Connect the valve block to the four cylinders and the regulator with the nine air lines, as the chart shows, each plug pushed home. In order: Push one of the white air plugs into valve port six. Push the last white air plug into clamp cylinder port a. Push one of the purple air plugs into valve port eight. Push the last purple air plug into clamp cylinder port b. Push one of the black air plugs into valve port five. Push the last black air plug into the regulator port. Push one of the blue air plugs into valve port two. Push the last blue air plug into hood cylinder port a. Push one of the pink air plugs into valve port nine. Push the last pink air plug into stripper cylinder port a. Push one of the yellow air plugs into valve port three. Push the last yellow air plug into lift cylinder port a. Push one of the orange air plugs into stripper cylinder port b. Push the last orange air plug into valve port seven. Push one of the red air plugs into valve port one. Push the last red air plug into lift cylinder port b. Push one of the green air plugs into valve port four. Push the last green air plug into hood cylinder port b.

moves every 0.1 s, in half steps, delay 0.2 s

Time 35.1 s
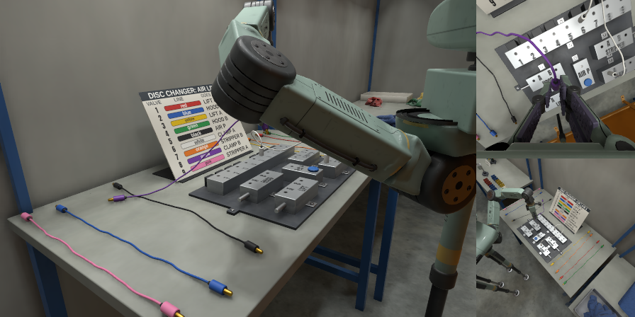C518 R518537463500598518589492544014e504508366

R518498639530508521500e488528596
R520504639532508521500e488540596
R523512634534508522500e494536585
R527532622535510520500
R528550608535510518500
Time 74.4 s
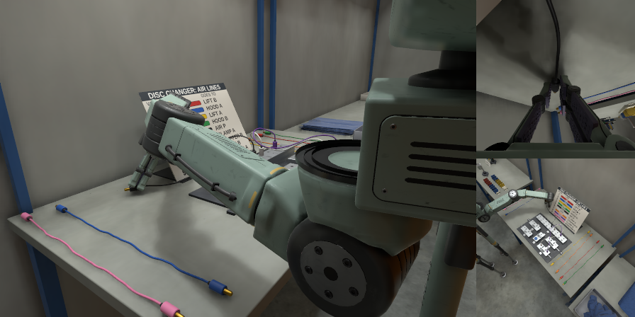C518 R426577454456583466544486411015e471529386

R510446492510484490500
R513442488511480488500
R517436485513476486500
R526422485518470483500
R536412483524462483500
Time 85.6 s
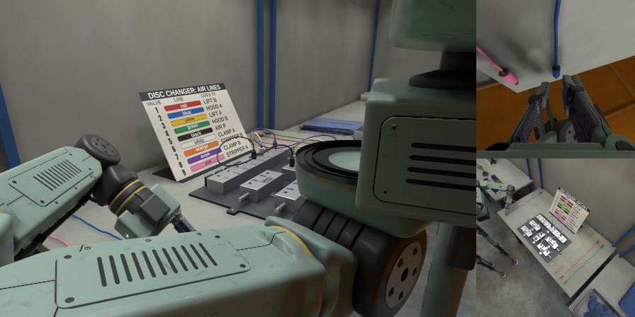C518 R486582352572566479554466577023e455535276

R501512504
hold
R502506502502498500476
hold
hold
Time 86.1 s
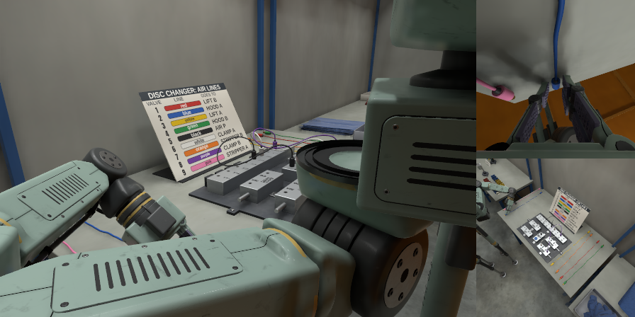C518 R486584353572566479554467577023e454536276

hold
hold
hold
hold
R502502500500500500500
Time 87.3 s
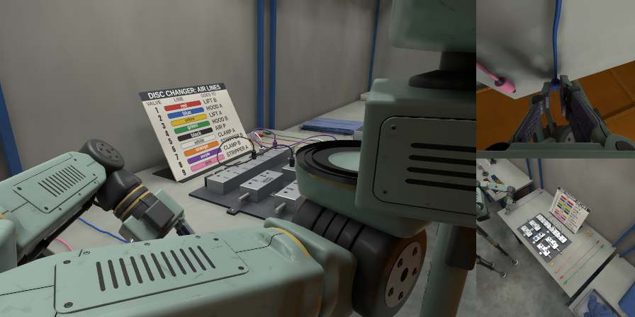C518 R485577353570569481554466577014e456533274

R484460536500508500500
R485464542500510500500
R485460550500510500500
R483454560500512500500
R478444573500516502500
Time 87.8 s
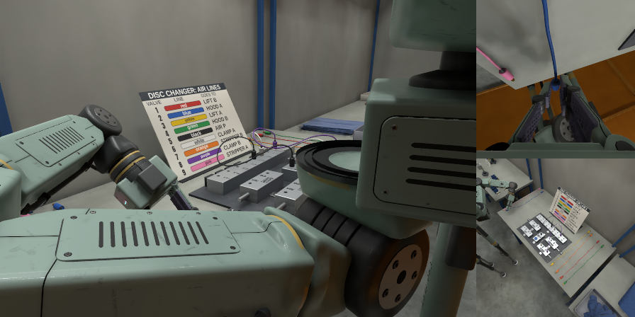C518 R481566363568569476560466572014e451528286

R478440583501516504500
R483442590505516507500
R488446598508514512500
R492450607512514519500
R498454614517514526500
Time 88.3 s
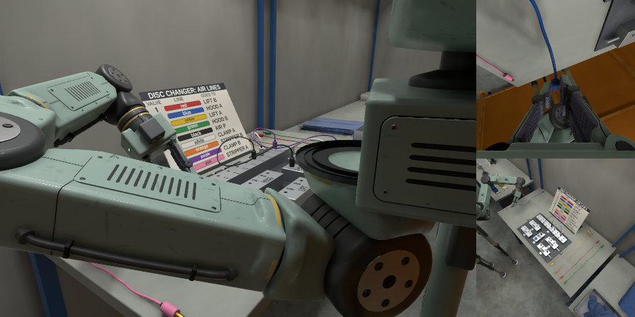C518 R476551387559574469572468562014e446520313

R503456619520514529500
R507462622524514532500
R508466624530514533500
R512468627534514534500
R515470630538514535500
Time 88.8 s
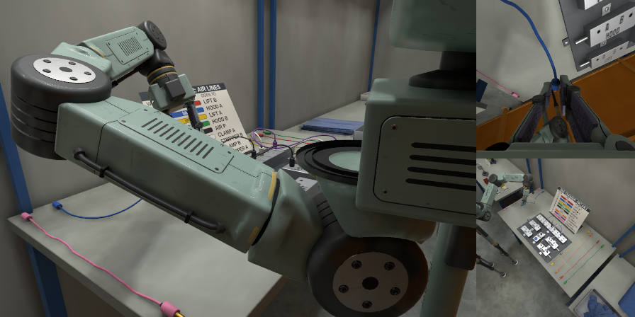C518 R478541418534592480586478546014e452510341

R517474632544516536500e534484571
R517478630545516536500e526498559
R521484633554520536500e516514552
R522496629560524533500e497534534
R523524605566524528500e467560499
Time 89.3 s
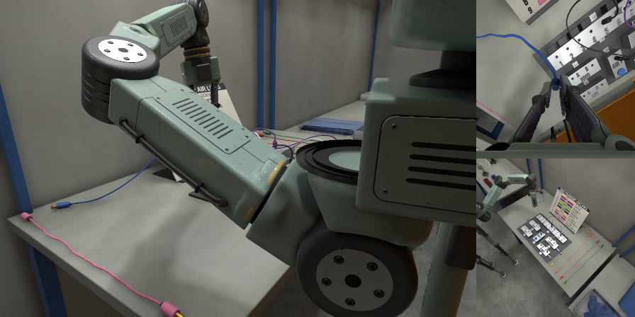C518 R482535449507599511596491527014e461507359

R525552577571524523500e445574462
R523572527560522515500e435580431
R519578490548518506500
R514576472536512502500
R512564474529508500500
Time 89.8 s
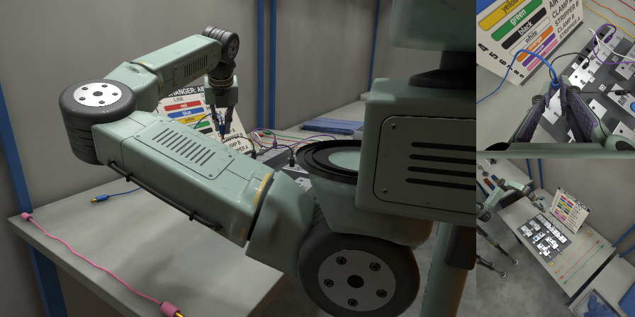C518 R489550463498579562600499505014e450524351

R510548480518506500500
R507534485513506499500
R502520490506504499500
R501510496
R500502498502500500500
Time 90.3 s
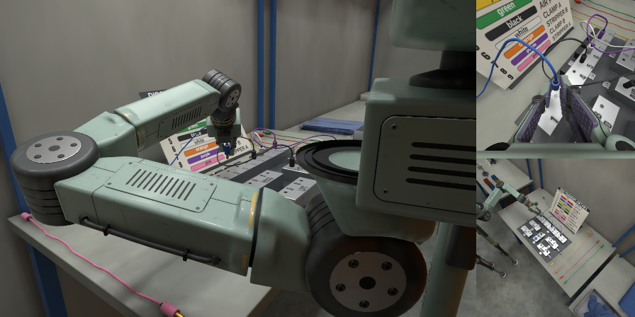C518 R491560459501570572600499500014e444536340

hold
R500500500
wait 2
R501510496
R500522490
R500534492
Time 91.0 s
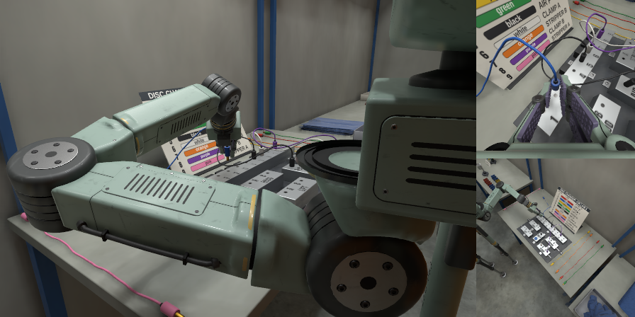C518 R491561458501569572600499500014e443537339

R500538498
R500530500
R500520500
R500516500
R500518500
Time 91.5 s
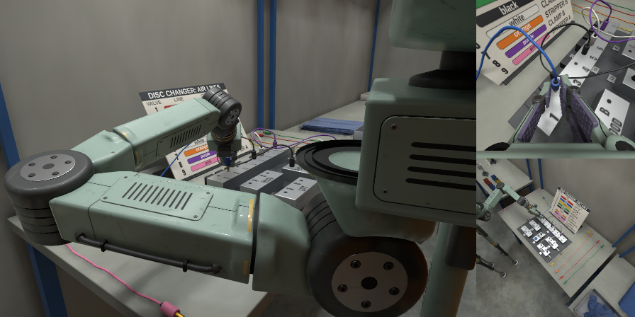C518 R491568457501569572600499500014e443541338

R500522500
R500526500496500499500
R500522500486500499500
R500522502476500499500
R499518504469500500500
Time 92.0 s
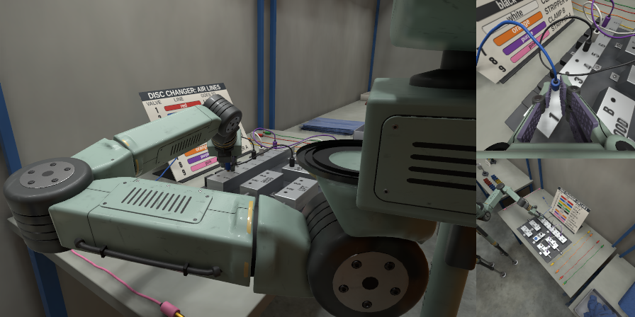C518 R491571457501570571600499500015e443542338

R500518502471500500500
R500522502480500500500
R500524502
hold
R498524502
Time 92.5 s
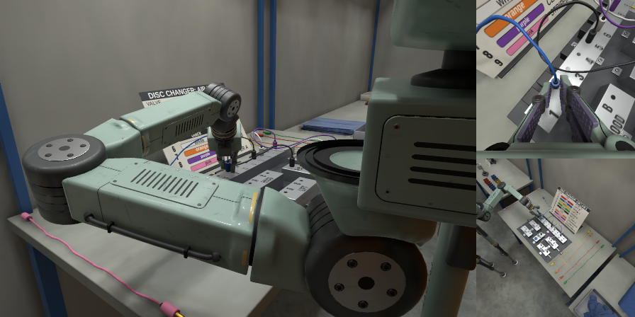C518 R491571458501580560600499500015e445536344

hold
hold
R500514500
R500506500
R500502500
R500500500496500499510
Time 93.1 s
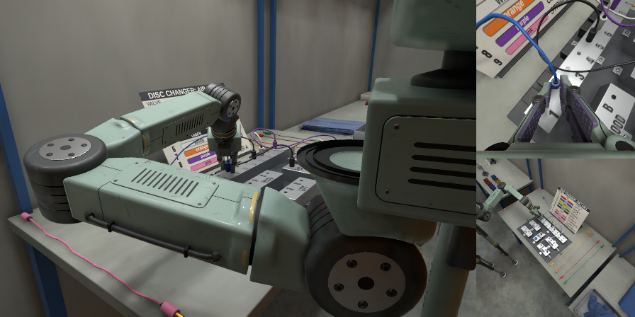C518 R491571458501581559600499500014e445536345

R500500500498500500509
hold
hold
R500496498
R499480487
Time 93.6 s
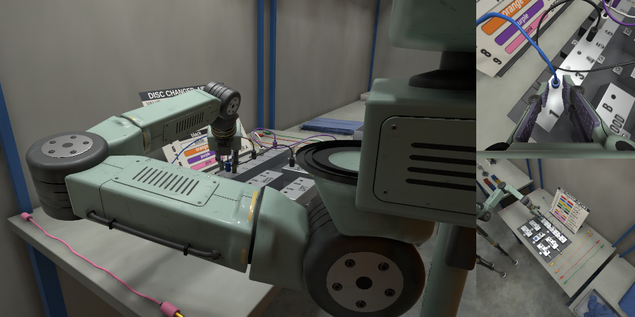C518 R491571458501582558600498500024e445535345

R499458475
R499434467496510501500
R501420465491522502500
R501412474485540503500
R503416484481554504500
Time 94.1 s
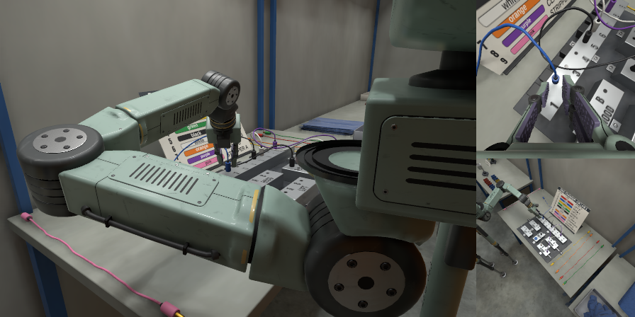C518 R491559451505583555600499493024e445530341

R504422493478560506500
R503432497480560506500
R502444498484550507500
R502458500488538508500
R502468500492528507500
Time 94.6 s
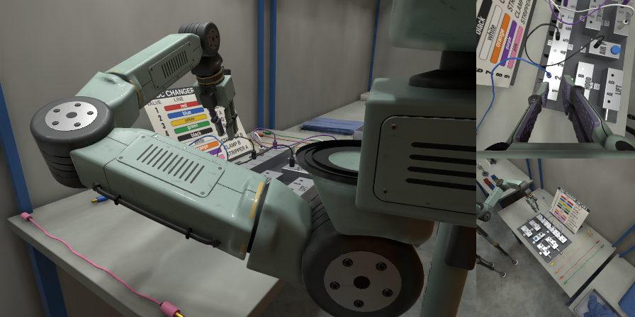C518 R491541449521591536587499451024e450523351

R500482500495518503500
R498492500
R500498500
hold
hold
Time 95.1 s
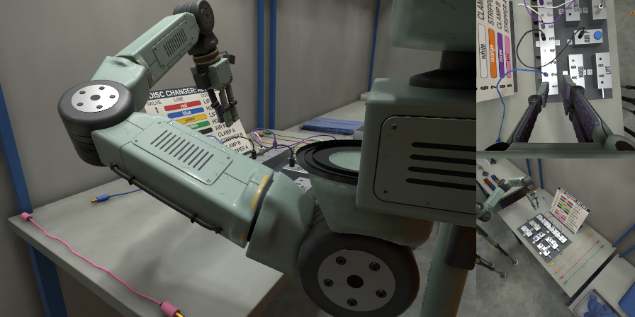C518 R491535449524593527577499436024e453520356

hold
B499497500
B498492500
B497487500
B496481500
